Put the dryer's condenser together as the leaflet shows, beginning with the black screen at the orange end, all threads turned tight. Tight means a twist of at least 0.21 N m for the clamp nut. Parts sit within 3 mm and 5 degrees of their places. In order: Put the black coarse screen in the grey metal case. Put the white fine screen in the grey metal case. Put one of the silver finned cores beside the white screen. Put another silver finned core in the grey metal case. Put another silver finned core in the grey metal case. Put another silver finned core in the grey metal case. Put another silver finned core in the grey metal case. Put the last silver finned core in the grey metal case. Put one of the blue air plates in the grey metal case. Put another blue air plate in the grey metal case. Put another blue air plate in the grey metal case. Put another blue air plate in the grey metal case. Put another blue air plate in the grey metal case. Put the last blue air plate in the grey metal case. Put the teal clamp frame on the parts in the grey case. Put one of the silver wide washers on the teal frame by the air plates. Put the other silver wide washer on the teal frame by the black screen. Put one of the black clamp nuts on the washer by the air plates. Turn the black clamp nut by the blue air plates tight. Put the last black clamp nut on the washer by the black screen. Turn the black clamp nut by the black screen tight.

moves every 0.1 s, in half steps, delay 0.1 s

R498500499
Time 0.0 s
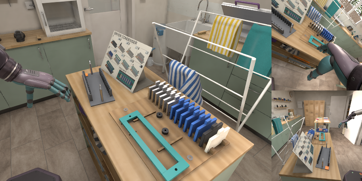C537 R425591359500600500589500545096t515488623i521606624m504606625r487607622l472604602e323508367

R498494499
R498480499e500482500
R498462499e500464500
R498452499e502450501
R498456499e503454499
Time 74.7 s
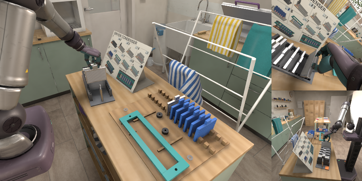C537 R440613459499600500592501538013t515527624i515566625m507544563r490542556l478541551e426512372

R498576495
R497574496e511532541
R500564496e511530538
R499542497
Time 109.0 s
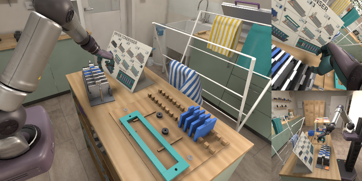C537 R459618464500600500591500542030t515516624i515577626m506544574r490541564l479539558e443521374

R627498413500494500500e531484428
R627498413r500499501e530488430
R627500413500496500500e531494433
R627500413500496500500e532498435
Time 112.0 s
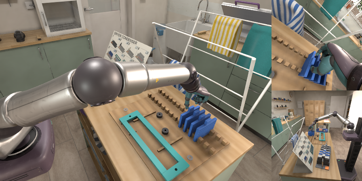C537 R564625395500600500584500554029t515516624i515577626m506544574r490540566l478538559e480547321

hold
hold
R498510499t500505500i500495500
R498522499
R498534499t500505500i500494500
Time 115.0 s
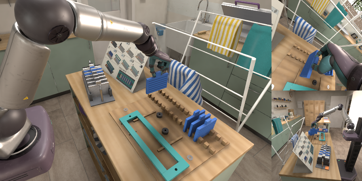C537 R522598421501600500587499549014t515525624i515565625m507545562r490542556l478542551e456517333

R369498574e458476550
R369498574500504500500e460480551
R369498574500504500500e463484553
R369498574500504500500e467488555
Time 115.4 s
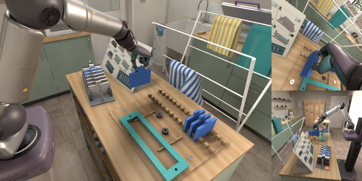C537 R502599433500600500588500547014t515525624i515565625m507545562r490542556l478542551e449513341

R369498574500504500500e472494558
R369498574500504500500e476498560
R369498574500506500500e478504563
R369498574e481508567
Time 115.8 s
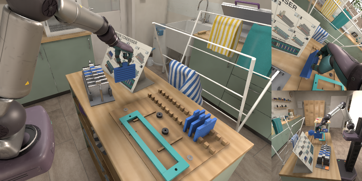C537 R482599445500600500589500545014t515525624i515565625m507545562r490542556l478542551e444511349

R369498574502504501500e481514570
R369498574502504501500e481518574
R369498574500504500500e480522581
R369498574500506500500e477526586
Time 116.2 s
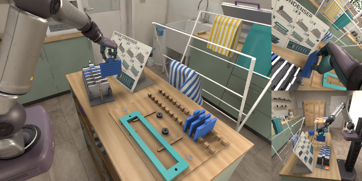C537 R462599457500600500590500543014t515525624i515565625m507545562r490542556l478542551e441513360

R373498571e472530587
R385498562500504500500e471530580
R404498552
R436498533500502500500
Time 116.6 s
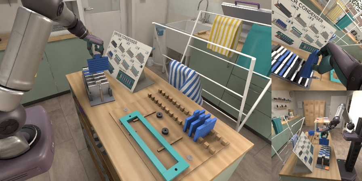C537 R442599468500600500592500540014t515525624i515565625m507545562r490542556l478542551e437517373

hold
hold
hold
hold
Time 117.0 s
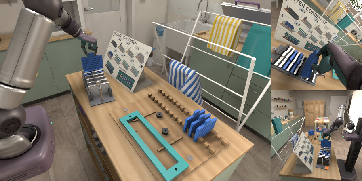C537 R434599473500600500592500539014t515525624i515565625m507545562r490542556l478542551e434519378

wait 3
R500496496
Rt500518495r500501500
hold
R498498495
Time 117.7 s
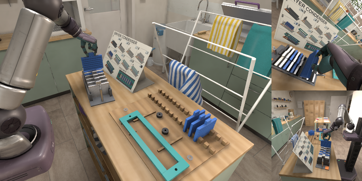C537 R434598473500600500592500539014t515526624i515565625m507545562r490543556l478542551e434519378

hold
hold
hold
R501522498503504499500
R504550497504508500500
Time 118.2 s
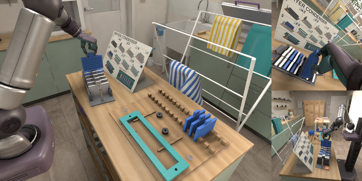C537 R434599473500600500592500539014t514526624i515565625m507545562r490543556l478542551e434519378

R504586497
R502606497t503518496e514538540
R500602496
R497588496
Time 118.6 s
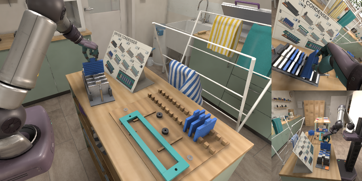C537 R435609473500600501593500536014t514526624i515565625m507545562r490543556l478542551e435522382

R497578496
R497578496
R500574496
R501564498
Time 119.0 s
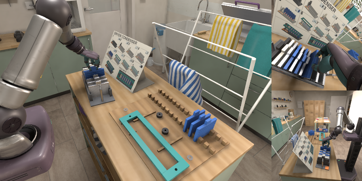C537 R435623473500600501593500536014t515525624i515565625m507545562r490543556l478542551e436527387

R499542497
hold
hold
hold
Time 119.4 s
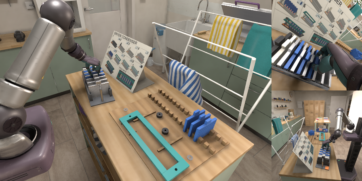C537 R435631473500600501593500536014t515526624i515565625m507545562r490543556l478542551e437530390

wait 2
Rt501514496i502487496
R500494496t501505499i501496499
R504472493t500499500i500501500
R513446489t500497500i500503500e507478472
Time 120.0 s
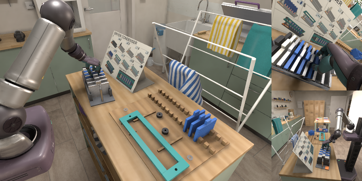C537 R435631473500600501593500536015t514525624i515566625m507545562r490543556l478542551e437530390

R538426473t500495500i500504500e516462447
R567422455500498500500t501490500i500511500m500499505r500498503l500499503e525452427
R595440436500496500500t501493500i500509500m500498507r500497504e531450416
R613464426500494500500i500505500m499499508r500498506l501498506e533456413
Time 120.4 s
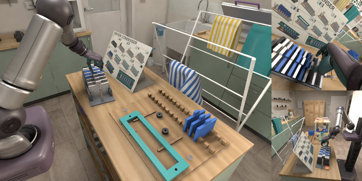C537 R441621469500600502593500536027t515517624i515574625m507544565r490542558l478541552e438525384

R621482419500494500500t499500500m499500506l500499503e534464416
R625492416500494500500t500501500m500500505r500500502e533472417
R626496415500494500500m500500503r500500502l500500502
R628498416r500500502
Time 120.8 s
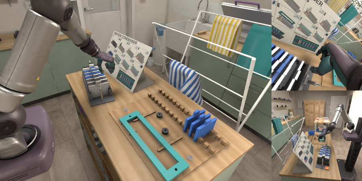C537 R460618457500600502592500540029t515516624i515577625m506543573r490540563l478539556e444519370

R628498416500496500500r500500502
R628498416498494499500r500500502l501500502
R628498416e529496432
R629500414500494500500
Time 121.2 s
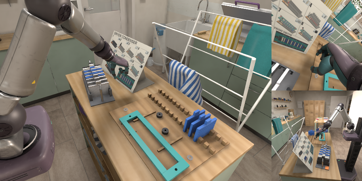C537 R480618444500600501591500542029t515517624i515577625m506543574r490540565l479539559e447516358

R629500414500494500500
R629502414
R626502415501494498500
R628502416e544522438
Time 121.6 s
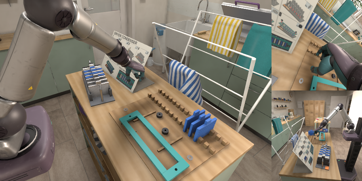C537 R501619432499600500589500545029t515517624i515577625m506543574r490540566l479539559e452516348

R628502416501494498500
R628502416500494500500
R628502416
R628500416500494500500e555552430
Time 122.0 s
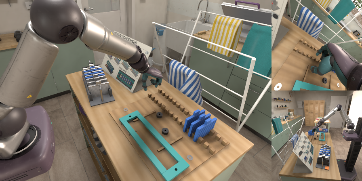C537 R521619419500600500588500548029t515517624i515577625m506543574r490540566l479539559e459520338

R628502416e556560428
R628502416501494498500e558568429
R628502416501494498500e556574433
R628502416e555580439
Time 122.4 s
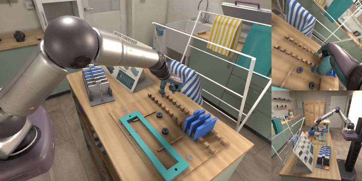C537 R541620406500600500586500550029t515517624i515577625m506543574r490540566l479539559e468529328

R626504415500494500500
R621510419
R603524431500496500500
R578536447
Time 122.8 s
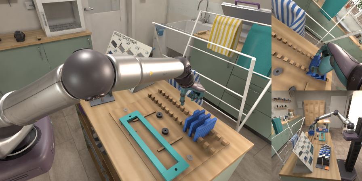C537 R561621394499600500585500553029t515517624i515577625m506543574r490540566l479539559e476542319

R545532468499498497500
hold
hold
R499500497
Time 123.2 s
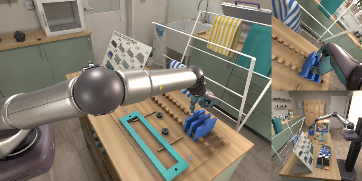C537 R569625388500600500584500554029t515517624i515577625m506543574r490540566l479539559e481550317

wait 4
R497498501
hold
hold
R496510503t500505500i500495500
R496522503
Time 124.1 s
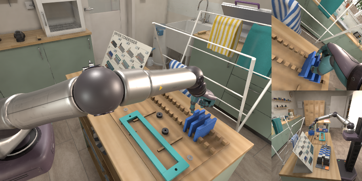C537 R569625388500600500584500554028t515517624i515577625m506543574r490540566l479539559e481550317

R496532503t500505500i500495500
R497534501t500504500i500496500
R497524501t500504500i500496500
R497514501t500504500i500496500
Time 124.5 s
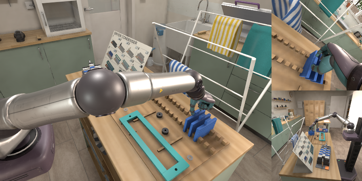C537 R569630389500600500584500554019t515523624i515571625m506543574r490540566l479539559e481551317

Rt500504500i500496500
Rt500504500i500496500
Rt500501500i500499500
Rt501507498i501493498m500500499r500500499l500500499
Rt501514496i502486496m500500497r500500497l500500497
Rt501518495i502482495
R498484499i502483495m500500497r500500497l501500497
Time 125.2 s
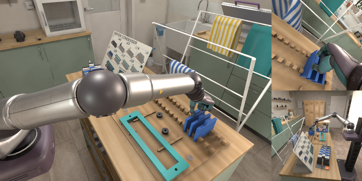C537 R569631389500600500584500554014t515527624i516567625m506543573r490540565l479539558e482552318

R497458498t501518495i502483495m500500497r500500497e496494491
R498422499m500500497l501501498e489480491
R497388498t502518495m500500497r500500497l500500498
R491368504
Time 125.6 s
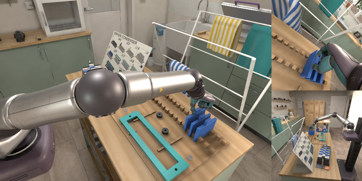C537 R569627389500600500584500554013t515527624i515566625m506544569r490540561l479540555e481551317

R478360511m500500497r500501497l500500498
R451374525
R422400541500502500500m500500497l500501498e455428507
R397434557500504500500m500501498r499501499
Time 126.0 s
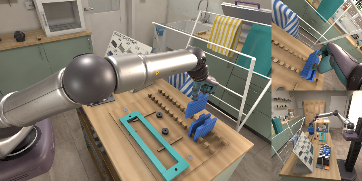C537 R566607390501600500584500554013t515527624i515566625m506544565r491541558l479540553e476542317

R380464566
R373484571499504502500
R370494572499504502500m500501499r500501499l500501499
R368498573501506503500e444438538
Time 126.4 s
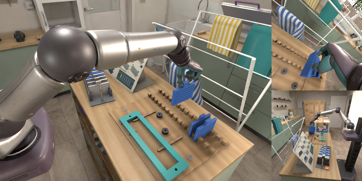C537 R549598400501600500585499552013t515527624i515566625m506544563r490542557l479541551e468529319

R368500573e444442542
R368500573500506500500e445448545
R368498573
R368498573500504500500
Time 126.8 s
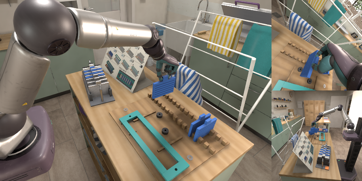C537 R529598412500600500587500549014t515527624i515566625m506545562r490542556l478542551e458520326

R369498571500504500500
R369498571500506500500
R369498571e456474551
R369498571500506500500e463480550
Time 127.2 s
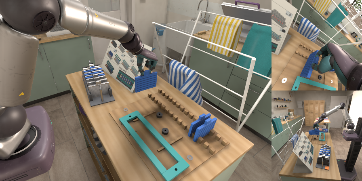C537 R509598423500600500588500547014t515527624i515566625m506545562r490542556l478542551e449513334

R369498571e470486550
R369498571500504500500e472490553
R369498571500504500500e476496555
R369498571500504500500e480500560
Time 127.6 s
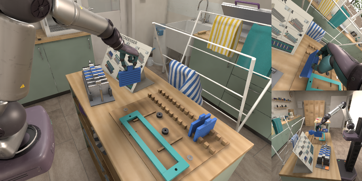C537 R488599435500600500589500545014t515527624i515566625m506545562r490542556l478542551e444510342

R369498571501506503500e484506562
R370498572e487510568
R370498572500506500500e487514573
R369498571500504500500e486518577
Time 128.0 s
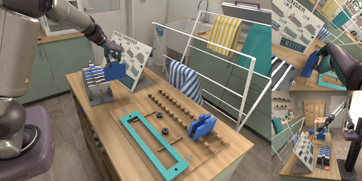C537 R468599447500600500591500542014t515527624i515566625m506545562r490542556l478542551e441510351

R369498571500504500500e485522583
R376498566500504500500e485524581
R393498557500504500500
R419498542
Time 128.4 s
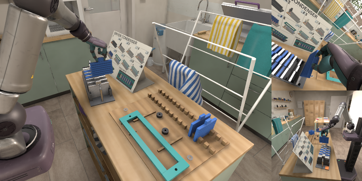C537 R448598458500600500592500540014t515527624i515566625m506545562r490542556l478542551e438513363

R451498523
hold
hold
hold
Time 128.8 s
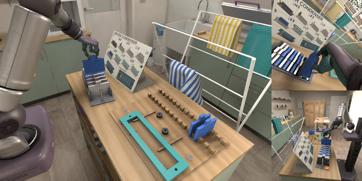C537 R438598464500600500592500539014t515527624i515566625m506545562r490542556l478542551e436515370

hold
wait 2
R501498494t501518495r500501500
hold
hold
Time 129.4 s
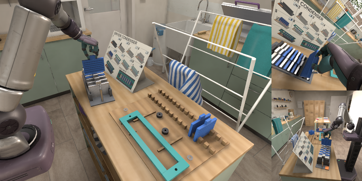C537 R438599464500600500592500539014t515527624i515566625m506545562r490543556l478542551e436515370

hold
hold
R499520497501500498500
R499546497504500497500
